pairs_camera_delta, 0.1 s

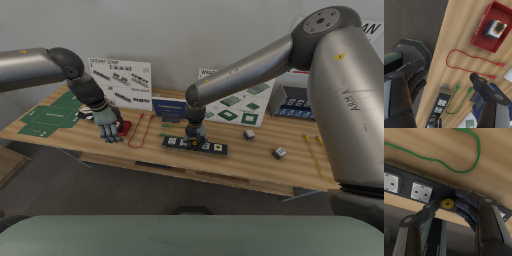R 15 73 662, 0 62 79, 96 -22 17, 30, tips 0 -24 145, 23 23 147, 0 23 146, -23 23 147. L -339 11 590, 1 61 79, -11 -79 61, 89, tips 0 54 145, 23 -53 147, 0 -52 147, -23 -53 147. Base. Head 0 52. Camera 1419, 0 -61 -79

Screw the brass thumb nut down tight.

R: position x=+0 y=+0 z=+0 rotation rx=+0.0 ry=-17.3 rz=-21.9 grip=-1 thumb thumb_x=+0 thumb_y=+0 thumb_z=+0 index index_x=+0 index_y=-1 index_z=+0 middle middle_x=+0 middle_y=+1 middle_z=+0 ring ring_x=+0 ring_y=+0 ring_z=-1 | L: position x=+0 y=+0 z=+0 grip=+1 thumb thumb_x=+0 thumb_y=+0 thumb_z=+0 index index_x=+0 index_y=+0 index_z=+0 middle middle_x=+0 middle_y=+0 middle_z=+0 ring ring_x=+0 ring_y=+0 ring_z=+0 | base forward=+0 left=+0 turn_left=+0.0
